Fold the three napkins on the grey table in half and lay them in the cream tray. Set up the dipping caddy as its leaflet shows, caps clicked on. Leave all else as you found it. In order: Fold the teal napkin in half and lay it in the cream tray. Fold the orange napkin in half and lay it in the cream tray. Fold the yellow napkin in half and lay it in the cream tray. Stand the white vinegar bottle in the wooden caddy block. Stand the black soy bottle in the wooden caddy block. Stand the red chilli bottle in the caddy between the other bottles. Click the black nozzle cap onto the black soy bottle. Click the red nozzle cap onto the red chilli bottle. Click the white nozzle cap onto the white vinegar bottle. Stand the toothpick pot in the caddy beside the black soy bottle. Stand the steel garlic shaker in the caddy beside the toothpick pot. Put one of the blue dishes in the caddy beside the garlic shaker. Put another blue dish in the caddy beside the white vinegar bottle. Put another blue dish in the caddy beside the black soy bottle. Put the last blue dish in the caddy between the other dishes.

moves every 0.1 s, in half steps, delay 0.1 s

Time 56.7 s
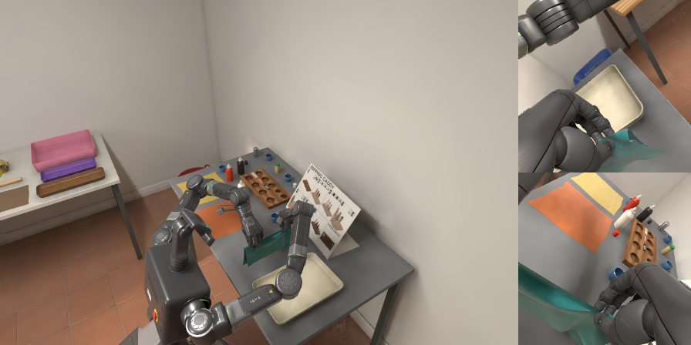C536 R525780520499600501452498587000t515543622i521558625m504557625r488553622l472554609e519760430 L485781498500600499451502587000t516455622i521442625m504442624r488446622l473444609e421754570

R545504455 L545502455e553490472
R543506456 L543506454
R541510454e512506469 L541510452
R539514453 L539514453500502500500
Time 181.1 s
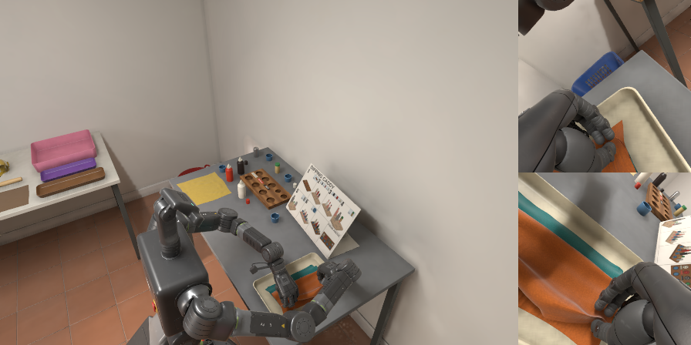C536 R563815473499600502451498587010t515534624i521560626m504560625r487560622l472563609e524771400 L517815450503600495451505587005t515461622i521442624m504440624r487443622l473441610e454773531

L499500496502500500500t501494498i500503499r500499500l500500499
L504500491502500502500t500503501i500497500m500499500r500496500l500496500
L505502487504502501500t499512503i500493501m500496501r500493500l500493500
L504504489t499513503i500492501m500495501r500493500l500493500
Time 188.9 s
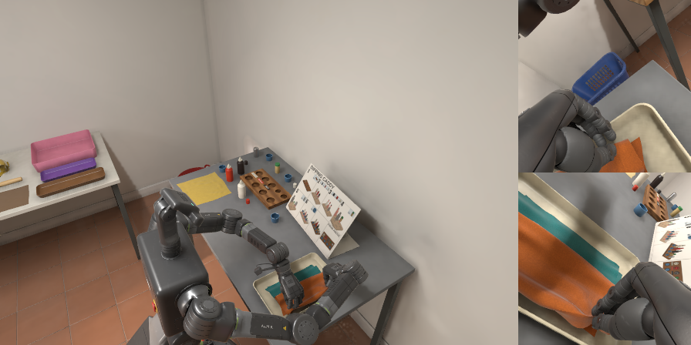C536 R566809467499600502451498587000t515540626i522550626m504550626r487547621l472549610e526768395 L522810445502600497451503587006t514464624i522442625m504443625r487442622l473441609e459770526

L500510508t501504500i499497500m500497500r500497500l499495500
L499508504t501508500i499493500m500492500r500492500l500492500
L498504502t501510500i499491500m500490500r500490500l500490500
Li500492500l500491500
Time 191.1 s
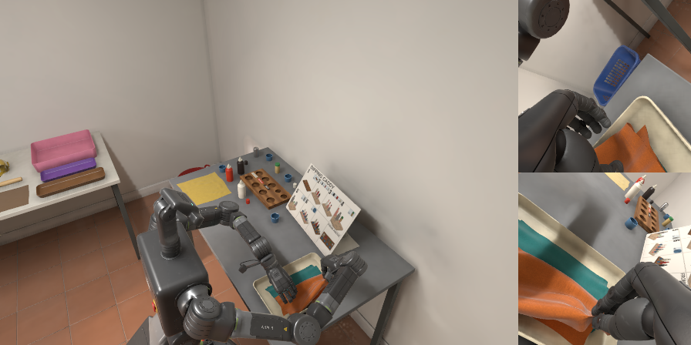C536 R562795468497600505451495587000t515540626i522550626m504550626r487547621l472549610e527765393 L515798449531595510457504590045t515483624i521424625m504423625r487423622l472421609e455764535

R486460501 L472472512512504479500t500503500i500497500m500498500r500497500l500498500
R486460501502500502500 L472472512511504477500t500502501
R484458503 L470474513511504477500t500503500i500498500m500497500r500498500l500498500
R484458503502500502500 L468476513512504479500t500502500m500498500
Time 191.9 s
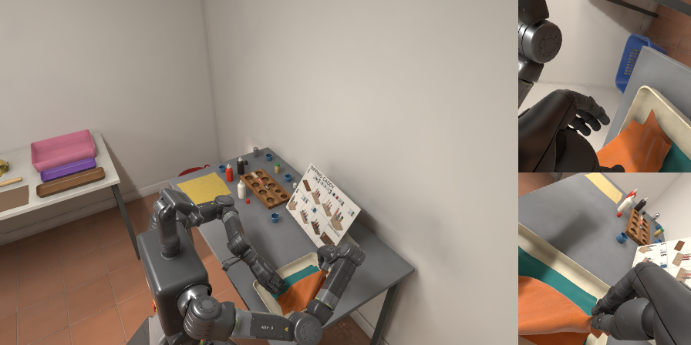C536 R558781469496600507451492587000t515540626i522550626m504550626r487547621l472549610e528762392 L507789455556580520463502593054t515488624i521419625m504419625r487418622l472416609e451762541

R482460502502500502500e505484495 L467486518510504479500t500502500i500498500m500498500
R484464500 L471488517510504481500
R485468499 L475490516509502484500t500502500i500499500m500498500r501499500l501499500
R488474501 L480492513507502486500
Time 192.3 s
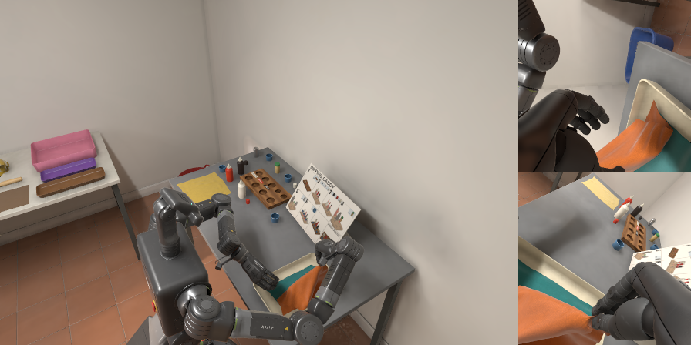C536 R555774469495600509451490587000t515540626i522550626m504550626r487547621l472549610e529759391 L502786458567570524466501594057t515489624i521417625m504417625r487417622l472414609e446763545

R490478500 L482494510506502489500
R492484502 L487496507505502493500
R494488501 L491496504503500495500
hold
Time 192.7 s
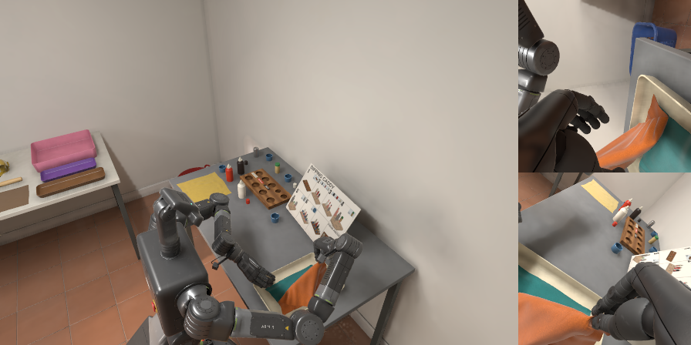C536 R553770469495600509451490587000t515540626i522550626m504550626r487547621l472549610e529758391 L499785460572565525467500594059t515490624i521416625m504416625r488416622l473413609e444764547

hold
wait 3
R496494499502500502500
R496488499
R494476501
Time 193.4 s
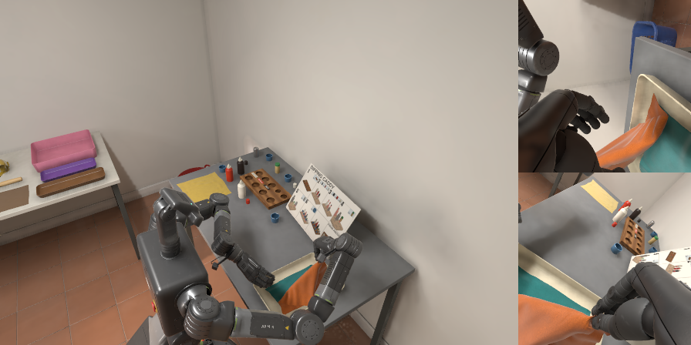C536 R553770469495599509451490587000t515540626i522550626m504550626r487547621l472549610e529758391 L499785460572564526467500594059t515490624i521416625m504416625r488416622l473413609e443764547

R492466502
R488454503502500502500
R486446501
R486440503504500501500
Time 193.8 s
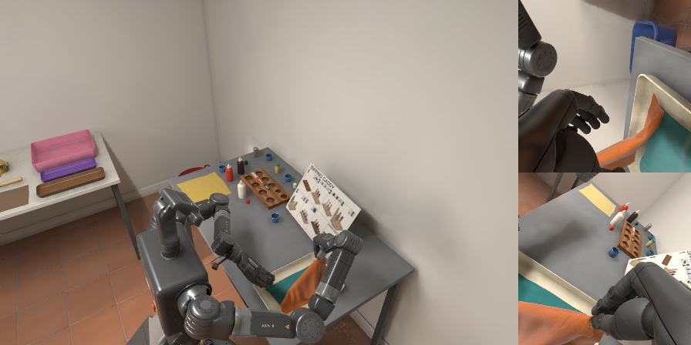C536 R552763470494599511451488586000t515539626i522550626m504550626r487547621l472549610e530754392 L499785460572564526467500594059t515490624i521416625m504416625r488416622l473413609e443764547

R486438503504500501500
R486436503505500503500
R486438501
R486438503502500502500
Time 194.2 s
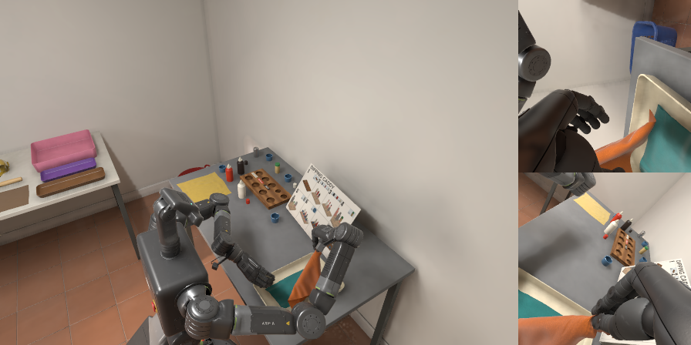C536 R550751470492599513451485586000t515539626i522550626m504550626r487547621l472549610e531749394 L499785460572564526467500594059t515490624i521416625m504416625r488416622l473413609e443764547

R486436503504500501500
R484436503
R484438501503500503500
R486440503503500503500
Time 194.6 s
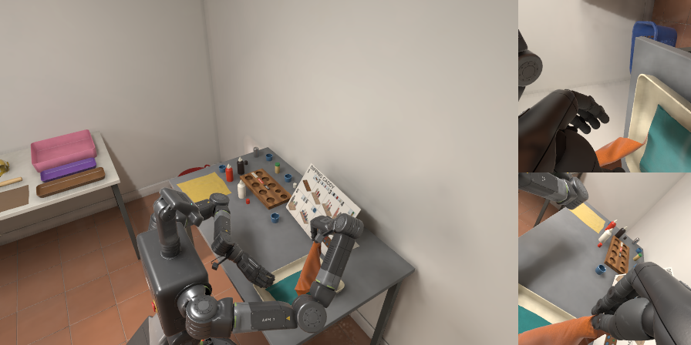C536 R547739471492598515451483586000t515539626i522550626m504550626r487547621l472549610e532743397 L499785460572564526467500594059t515490624i521416625m504416625r488416622l473413609e443764547

R488442503
R488448503504500501500
R490456500
R492470500
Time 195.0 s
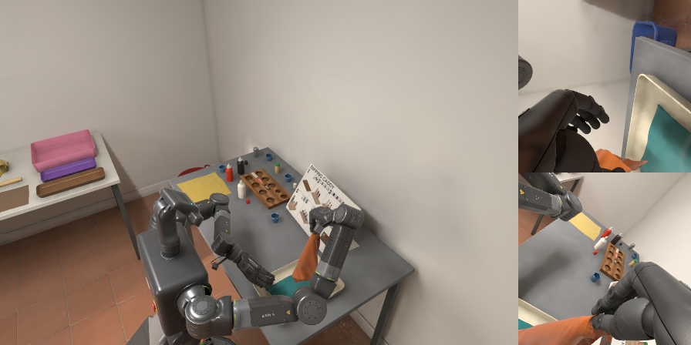C536 R545729472490598517452480585000t515539626i522550626m504550626r487547621l472549610e532738399 L499785460572564526467500594059t515490624i521416625m504416625r488416622l473413609e443764547

R494480499
R494490501
R496496501
hold
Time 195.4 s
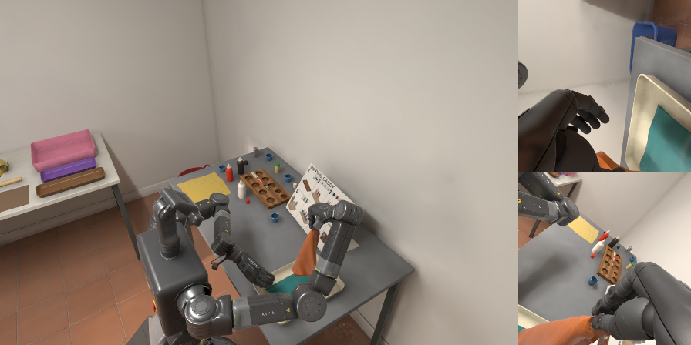C536 R545726472490598518452479585000t515539626i522550626m504550626r487547621l472549610e531736400 L499785460572564526467500594059t515490624i521416625m504416625r488416622l473413609e443764547

hold
hold
hold
R498498498
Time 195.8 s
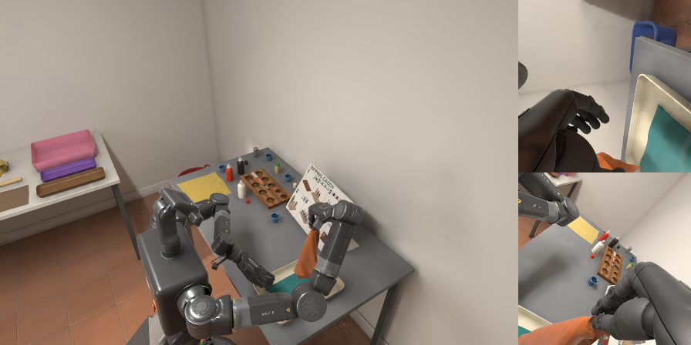C536 R545726472490598518452479585000t515539626i522550626m504550626r487547621l472549610e531736400 L499785460572564526467500594059t515490624i521416625m504416625r488416622l473413609e443764547

hold
hold
hold
hold
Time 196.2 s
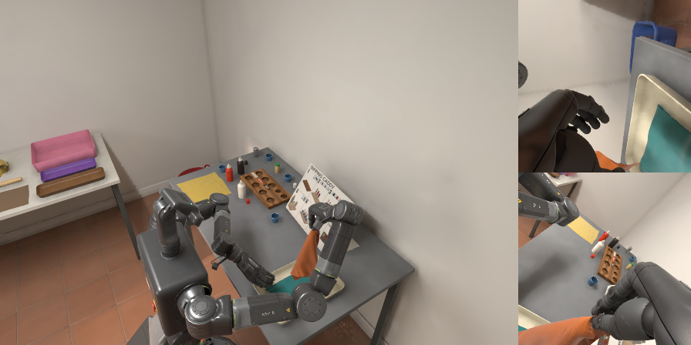C536 R545726472490598518452479585000t515539626i522550626m504550626r487547621l472549610e531736400 L499785460572564526467500594059t515490624i521416625m504416625r488416622l473413609e443764547

hold
hold
hold
hold
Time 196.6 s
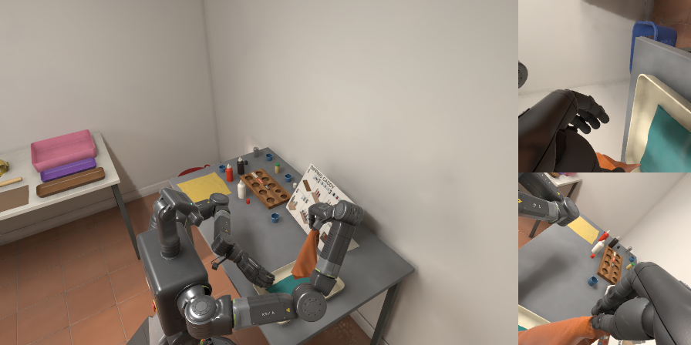C536 R545726472490598518452479585000t515539626i522550626m504550626r487547621l472549610e531736400 L499785460572564526467500594059t515490624i521416625m504416625r488416622l473413609e443764547

hold
hold
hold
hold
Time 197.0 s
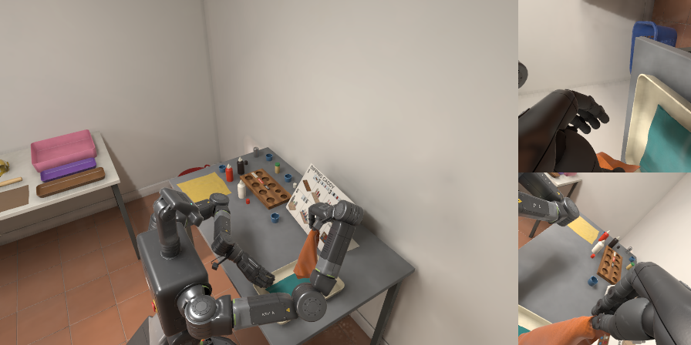C536 R545726472490598518452479585000t515539626i522550626m504550626r487547621l472549610e531736400 L499785460572564526467500594059t515490624i521416625m504416625r488416622l473413609e443764547

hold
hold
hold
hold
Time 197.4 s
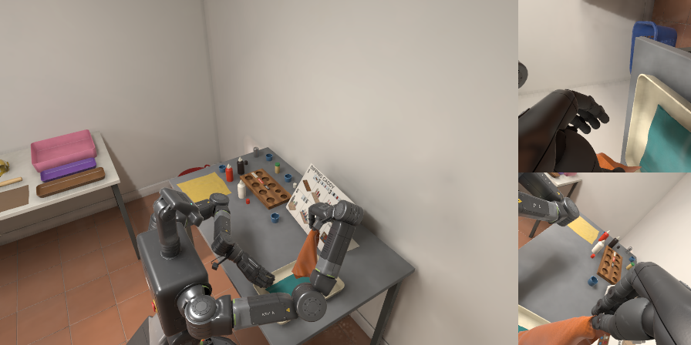C536 R545726472490598518452479585000t515539626i522550626m504550626r487547621l472549610e531736400 L499785460572564526467500594059t515490624i521416625m504416625r488416622l473413609e443764547

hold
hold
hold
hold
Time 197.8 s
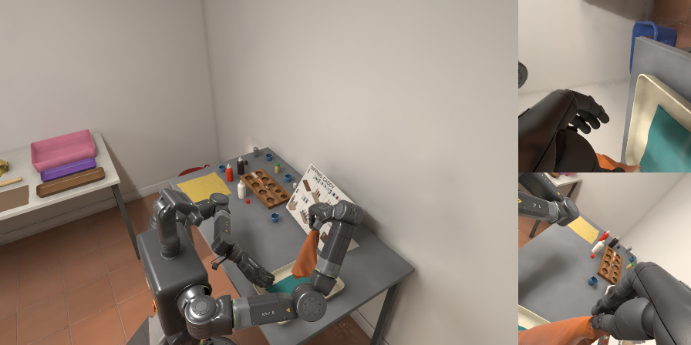C536 R545726472490598518452479585000t515539626i522550626m504550626r487547621l472549610e531736400 L499785460572564526467500594059t515490624i521416625m504416625r488416622l473413609e443764547

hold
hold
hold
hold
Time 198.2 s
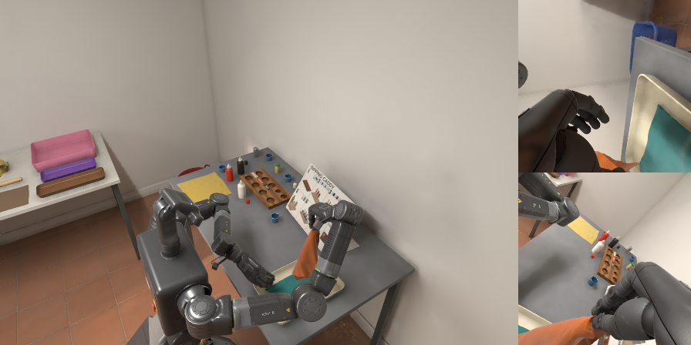C536 R545726472490598518452479585000t515539626i522550626m504550626r487547621l472549610e531736400 L499785460572564526467500594059t515490624i521416625m504416625r488416622l473413609e443764547

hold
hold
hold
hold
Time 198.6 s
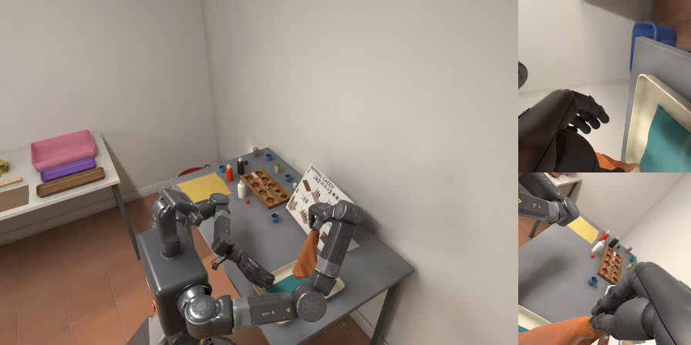C536 R545726472490598518452479585000t515539626i522550626m504550626r487547621l472549610e531736400 L499785460572564526467500594059t515490624i521416625m504416625r488416622l473413609e443764547

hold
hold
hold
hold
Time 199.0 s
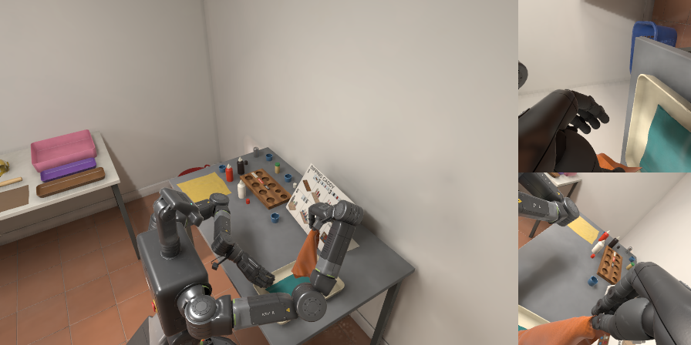C536 R545726472490598518452479585000t515539626i522550626m504550626r487547621l472549610e531736400 L499785460572564526467500594059t515490624i521416625m504416625r488416622l473413609e443764547

L498498500502500498500t500501500i500498500m500499500r500498500l500499500
L500496500503500493500t500502500i500497500m500498500r500497500l500498500
L502494500505498485500t500503500i500497500m500497500r500496500l500497500e503506495
Re501498494 L504492499509496477500r500498500
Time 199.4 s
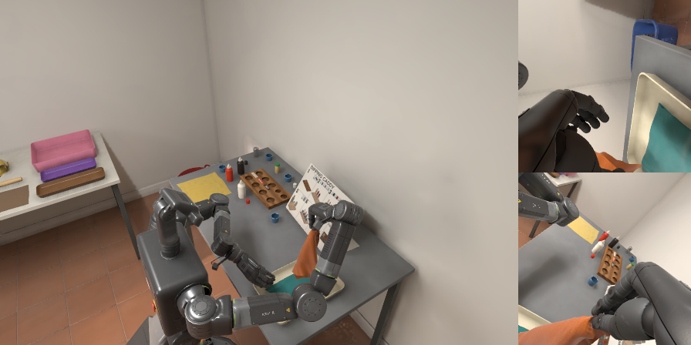C536 R545726472490598518452479585000t515539626i522550626m504550626r487547621l472549610e531736400 L499785461574562526467500594062t515492624i521414625m504415625r488414622l473411609e443764547

L506492499510496473500t500505500i500496500m500496500r500496500l500497499
L506492499512496473500t500502500i500498500m500498500r500499500l500499500
L508490498512496471500t500506500i500494500m500494500r500495500l500495498
L508490498512494471500t500502500i500498500m500498500r500498500l500498499
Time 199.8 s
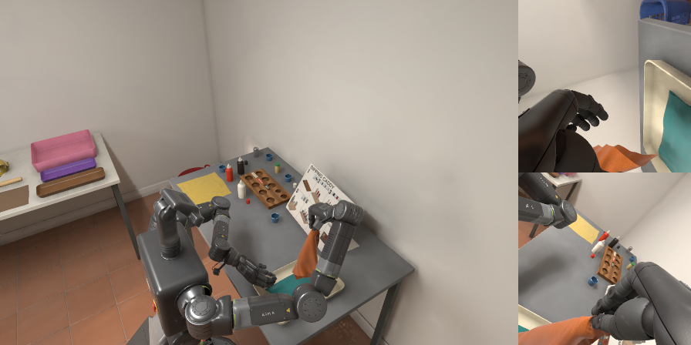C536 R545726471490598518452480585000t515539626i522550626m504550626r487547621l472549610e532736399 L501783461582546532464499593069t515495624i521411625m504411625r488411622l473409609e444767545

L508490500512494471500t500507500i500494500m500494500r500493500l500494498
L508492500512494471500t500502500i500498500m500498500r500498500l500498499
L508492500512496471500t501506500i500494500m500494500r500494500l500495498
L506492501511496475500t501502500i500498500m500498500r500498500l500498499e498512492
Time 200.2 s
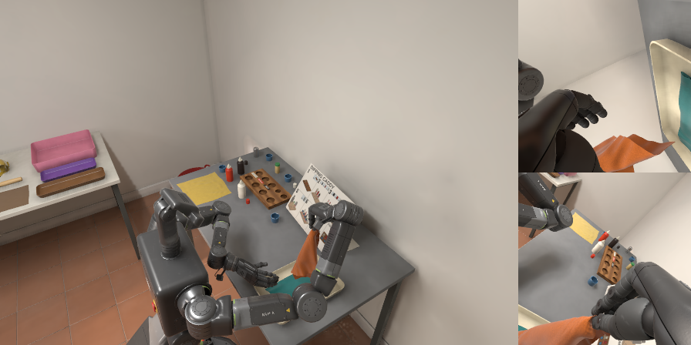C536 R545726471490598518452480585000t515539626i522550626m504550626r487547621l472549610e532736399 L503780461588527538460500592080t514501624i521406626m504406625r488405622l473404607e444772542

L504494501508498482500t500504500i499496500m500496500r500495499l500497499e501504494
L502496500505498487500m500497500
L500498500i500498500r500498500
hold
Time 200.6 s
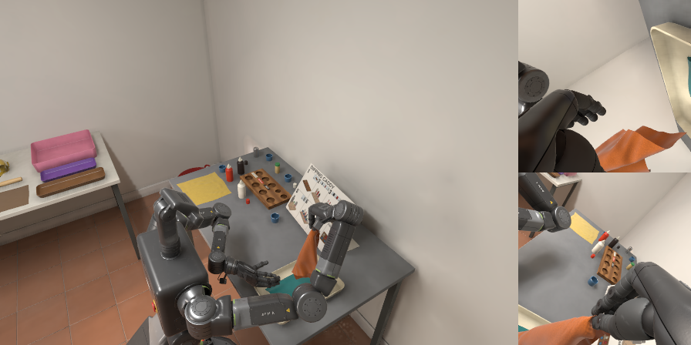C536 R545726472490598518452479585000t515539626i522550626m504550626r487547621l472549610e532736399 L505779461590514541459500591089t515505624i521401626m504401625r488400621l472401605e444774541

hold
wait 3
R498498500500502500500
R498498500500504500500
R498498500500510500500
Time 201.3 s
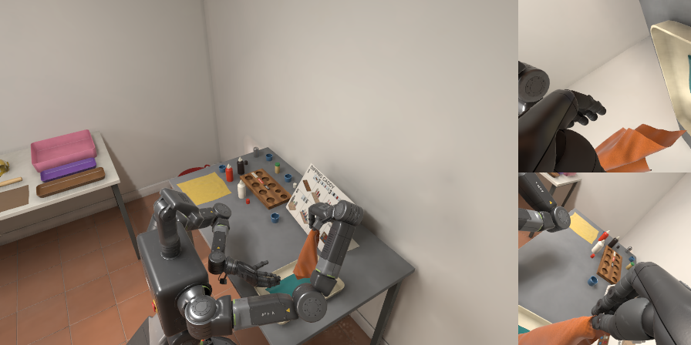C536 R545726472490598518452479586000t515539626i522550626m504550626r487547621l472549610e532736399 L505779461590514541459500591090t515505624i521401626m504401625r488400622l472401605e444775541

R498496498502514500500
R498496498502518500500
R500496498500522500500
R500496500500526500500
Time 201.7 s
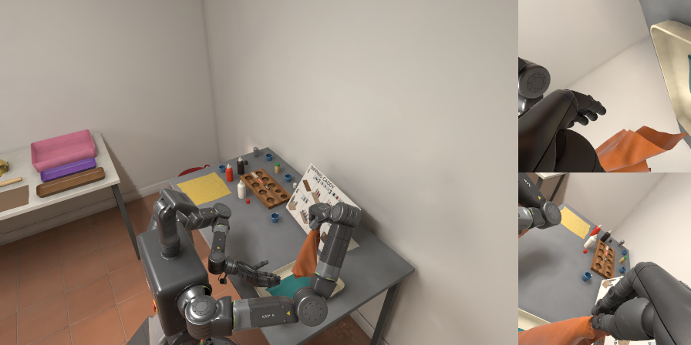C536 R545726472492598519461479590000t515539626i522550626m504550626r487547621l472549610e532737397 L505779461590514541459500591090t515505624i521401626m504401625r488400622l472401605e444775541

R500496500500532500500
R500496500500536500500
R500494500500538500500
R500494500500540500500
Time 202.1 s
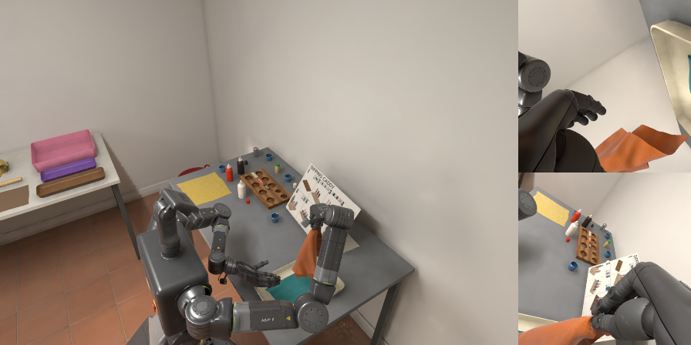C536 R546725471497598521484479597000t515539626i522550626m504550626r487547621l472549610e532739391 L505779461590514541459500591090t515505624i521401626m504401625r488400622l472401605e444775541

R498494500500540500500
R500496500500540500500
R500494502502540500500
R500494502502540500500
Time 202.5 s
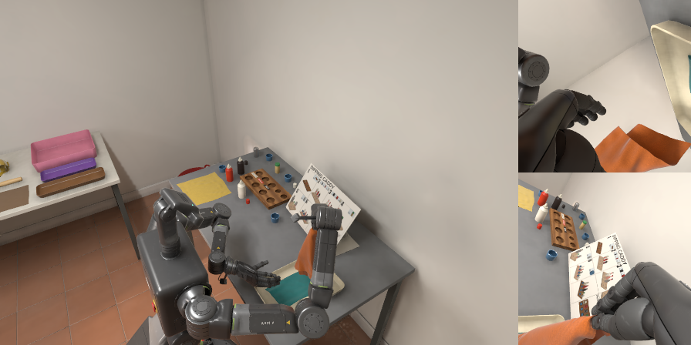C536 R547725471501598521507479598000t515539626i522550626m504550626r487547621l472549610e532739388 L505779461590514541459500591090t515505624i521401626m504401625r488400622l472401605e444775541

R500494502500542500500
R500494500500542500500
R500494500500540498500
R500494500500540498500
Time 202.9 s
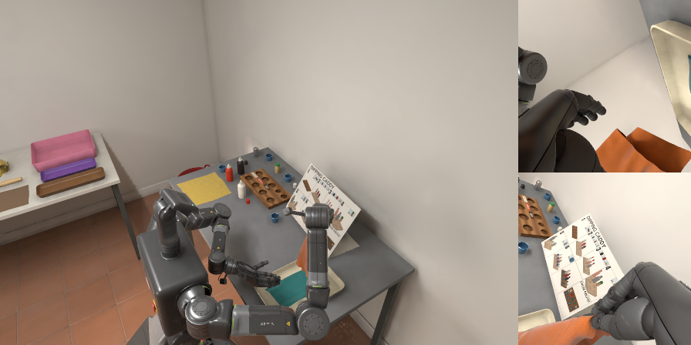C536 R547724472507598520534479592000t515539626i522550626m504550626r487547621l472549610e532738386 L505779461590514541459500591090t515505624i521401626m504401625r488400622l472401605e444774541

R500494502500540500500
R500494502500540500500e499478506
R500494502500540500500
R500494502500540500500
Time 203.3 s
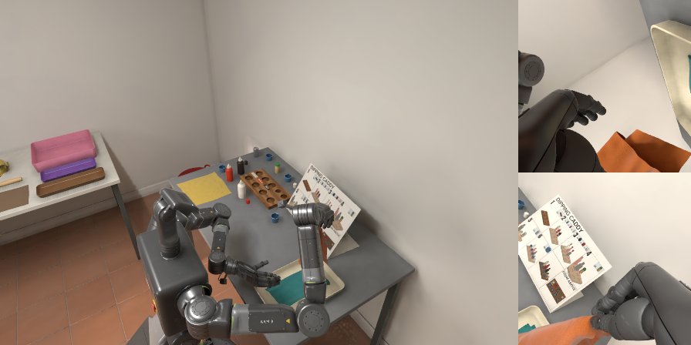C536 R549724472513598517560479577000t515539626i522550626m504550626r487547621l472549610e532734386 L505779461590514541459500591090t515505624i521401626m504401625r488400622l472401605e444774541

R498496502500542500500
R498494502498542498500
R500496502498540498500
R500494502500538500500e496464517
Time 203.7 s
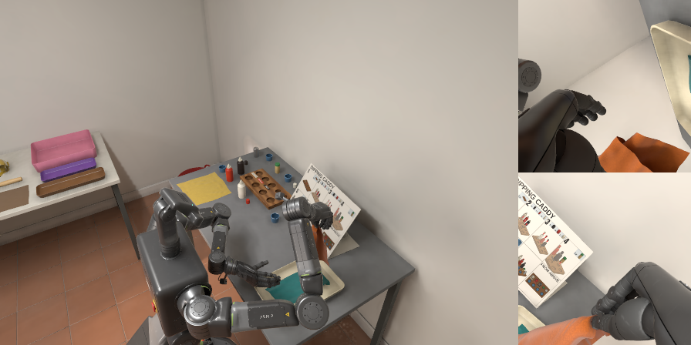C536 R549723472517598512578479558000t515539626i522550626m504550626r487547621l472549610e532730391 L505779461590514541459500591090t515505624i521401626m504401625r488400622l472401605e444774541

R500496502500534500500e495462507
R500494500500530500500e494454499
R500496500500526500500e494460499
R500494500500522500500
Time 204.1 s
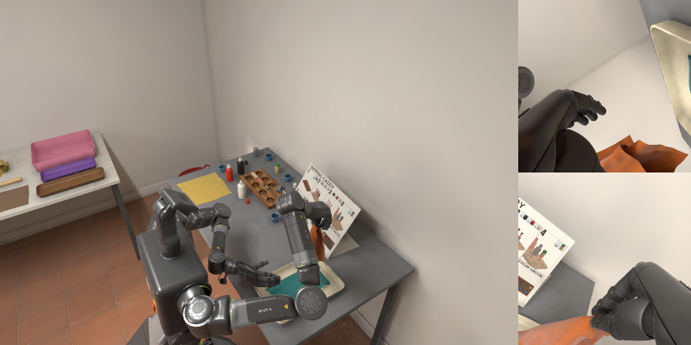C536 R550723472519598509589479541000t515539626i522550626m504550626r487547621l472549610e531722391 L505779461590514541459500591090t515505624i521401626m504401625r488400622l472401605e444774541

R500496500500516500500e497474505
R498496500500510500500
R498498500500506500500e495480497
Re497488497
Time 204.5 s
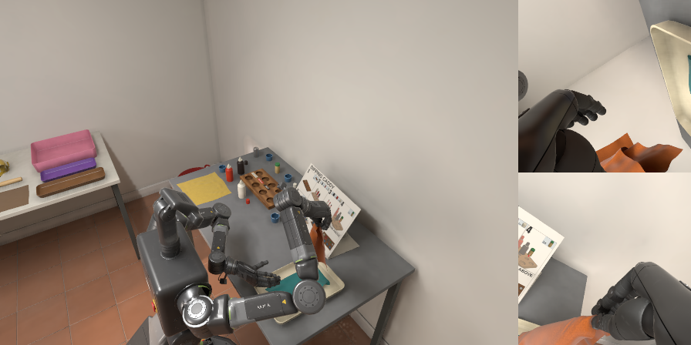C536 R550722472519598507592479533000t515539626i522550626m504550626r487547621l472549610e530719392 L505779461590514541459500591090t515505624i521401626m504401625r488400622l472401605e444774541

hold
hold
hold
hold
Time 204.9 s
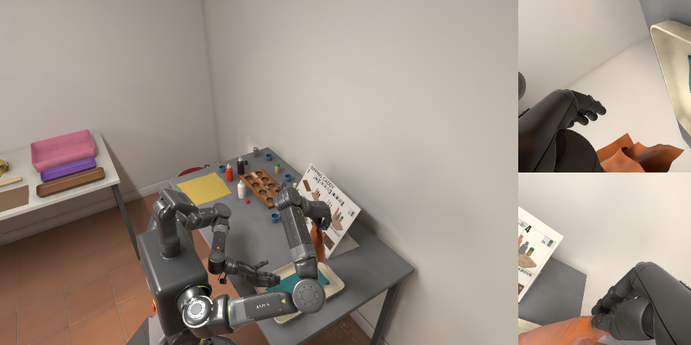C536 R550723472519598507592479533000t515539626i522550626m504550626r487547621l472549610e530717392 L505779461590514541459500591090t515505624i521401626m504401625r488400622l472401605e444774541

hold
hold
hold
hold
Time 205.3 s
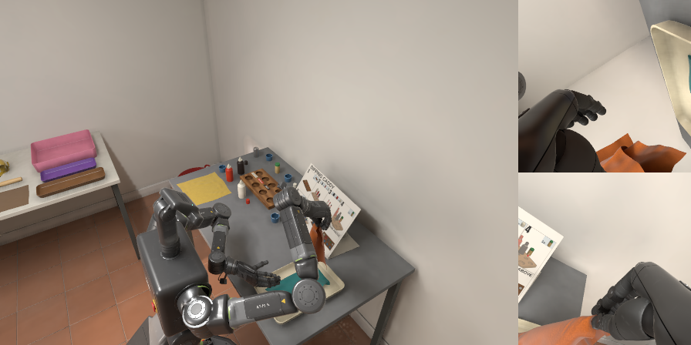C536 R550722472519598507592479533000t515539626i522550626m504550626r487547621l472549610e530717392 L505779461590514541459500591090t515505624i521401626m504401625r488400622l472401605e444774541

hold
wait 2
R498498498500502500500 Li500501500m500501500
R496496501500504500500 L502498498502498500500
R497496503500506500500e496486501 L505496497t500498500i500502500m500502500r500502500l500501500
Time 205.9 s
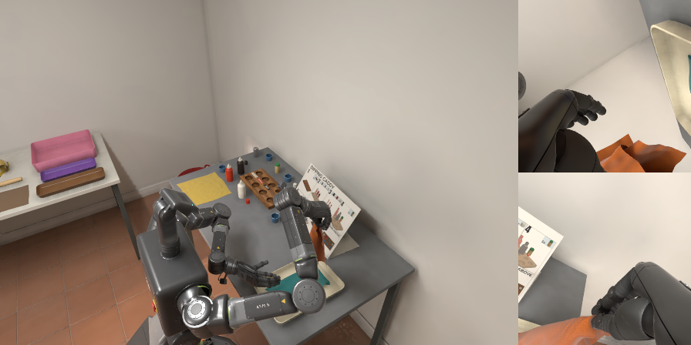C536 R550723472519598507592479533000t515539626i522550626m504550626r487547621l472549610e530717392 L505779461590514541459500591090t515505624i521401626m504401625r488400622l472401605e444774541

R495496505500512498500e493476506 L512494491502496498500t500494501
R493496506500518498500e490470512 L518492488501492496500t500498500m500503500r500501500l499500500
R490494510500524500500e487464525 L525490484503490495500t500497500i500501500m500502500r500502500l500501501
R490494510500528500500e483458526 L531492483503488495500t500493501i500504501m500503501r500504500l500503502
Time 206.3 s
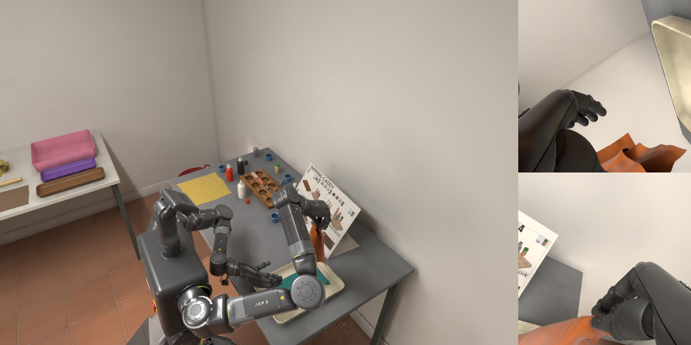C536 R550722473520598506594479526000t515539626i522550626m504550626r487547621l472549610e529713393 L507778460589512544456500590084t515502625i521403626m504403625r488402622l472402605e447775538

R490494512500530500500e480454529 L533492482503488495500t500501500i500501500m500501500l500501500
R490494512500530500500e478456531 L535490480503488495500t500497500i500502500m500502500r500504500l500504502
R490492512500530500500e476456532 L535488480503486495500t500502499i500499499m500502500r500501500l500502501
R490494512500530500500e475458534 L535488480503486495500t500498499i500503499m500505500r500504500l500503501
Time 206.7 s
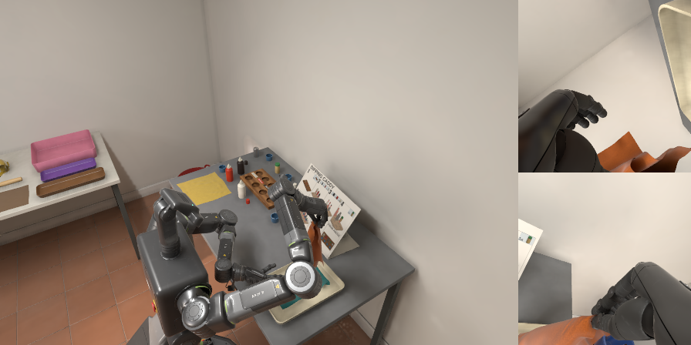C536 R548722475521598502598479507000t515539626i522550626m504550626r487547621l472549610e525705398 L514777456586509551449499586079t515500625i521405626m504405625r488406622l472405607e453776530

R490492512500532500500e473462537 L533490481503488495500t500498500i500504500m500504500
R490494512500532500500e470462539 L535490482505488493500t500496500i500505500m500505500r500504500l500503501
R490494512500530500500e469464537 L535490482505488493500t500496500i500502500m500501500
R490494512500530498500e467466538 L533488482503488495500t500492500i500504500m500501500r500503500l500502501
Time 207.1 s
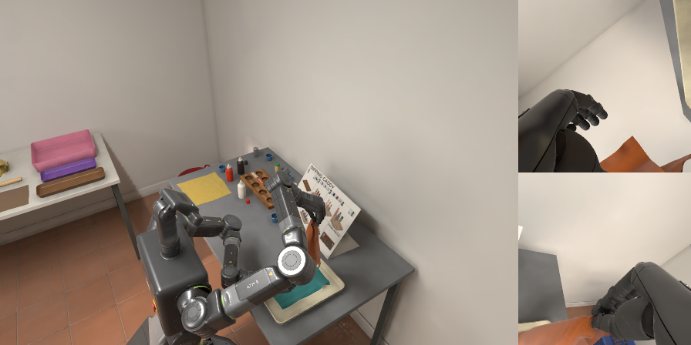C536 R547721477520598497597480484000t515539626i522550626m504550626r487547621l472549610e519696407 L521775453580504560440499580071t515496624i521410625m504411625r488410622l472409608e460777519

R492492510500526498500e471472537 L529488483503490495500t501500500i500501500
R492494510500522500500e477484534 L524492487503490495500t500496500i500504500m500503500e507512466
R493494508500516500500e485490524 L516494490t500501500i500502500m500502500l500501500e498520474
R495498505500510500500e489494517 L509496494500496498500t500496500i500502500m500501500e494524481
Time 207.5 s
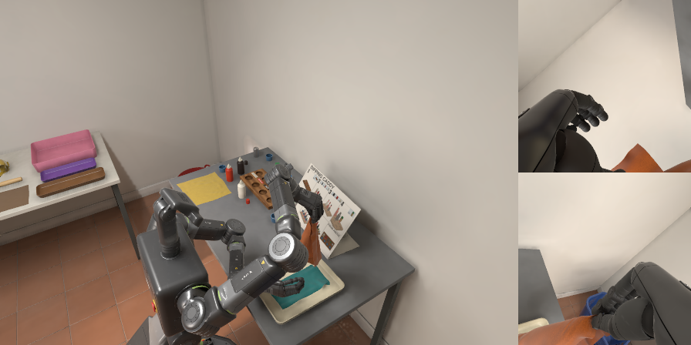C536 R546720479520598493593479469000t515539626i522550626m504550626r487547621l472549610e514692413 L527773450576500565435500576064t515492624i521413625m504412625r488413622l472411609e462778512

L503496497t500501500m500501500
R498498500500502500500
hold
hold
